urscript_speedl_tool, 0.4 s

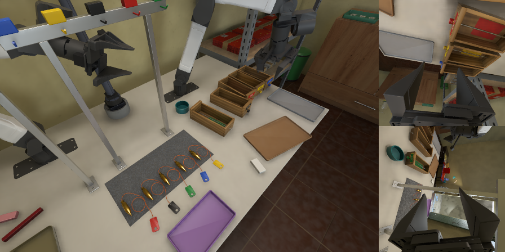R -190 249 503, 94 32 -8, 33 -94 10, 75. L 319 390 651, 24 94 23, -68 0 74, 75. Camera 1301, -1 74 67, 100 2 0

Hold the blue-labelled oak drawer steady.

halt
